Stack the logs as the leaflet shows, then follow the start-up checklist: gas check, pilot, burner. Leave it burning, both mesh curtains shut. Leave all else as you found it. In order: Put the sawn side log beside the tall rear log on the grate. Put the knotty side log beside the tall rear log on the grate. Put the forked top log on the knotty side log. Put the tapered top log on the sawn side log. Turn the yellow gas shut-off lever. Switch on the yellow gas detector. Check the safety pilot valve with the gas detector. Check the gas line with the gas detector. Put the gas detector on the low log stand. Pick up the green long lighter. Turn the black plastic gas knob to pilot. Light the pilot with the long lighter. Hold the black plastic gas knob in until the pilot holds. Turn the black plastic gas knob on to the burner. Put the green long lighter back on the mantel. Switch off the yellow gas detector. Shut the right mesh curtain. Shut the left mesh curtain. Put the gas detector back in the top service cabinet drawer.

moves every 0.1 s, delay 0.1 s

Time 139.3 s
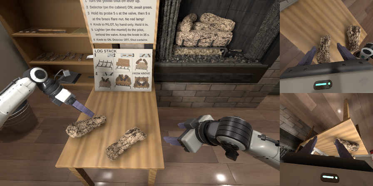C540 R534621329470581551426514434080e616579255 L432626360547588507572467439093e392575281 E506540

R480504501499482497500 L483513494492513499500
R481503502499482497500 L487511493494510499500
R480503502500482496500 L490508494496507500500
R480504502500483496500 L494505496497504501500
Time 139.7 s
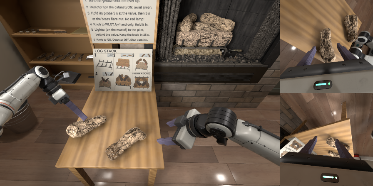C540 R525623330462583540448517416080e612578262 L426631359549586488558457431093e402568293 E506540

R480504501499483497500 L498502499499501501500
R480503501499482497500
R480503501500482497500
R481504501500482496500
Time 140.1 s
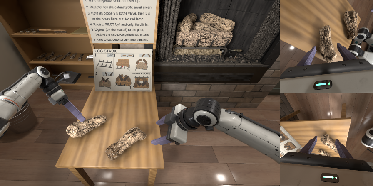C540 R516624331458586529473518405080e606577269 L424632358548586484556456430093e404566295 E506540

R482504502499483496500
R481504502499483496500
R481504501500482497500e480493518
R482503501500482497500
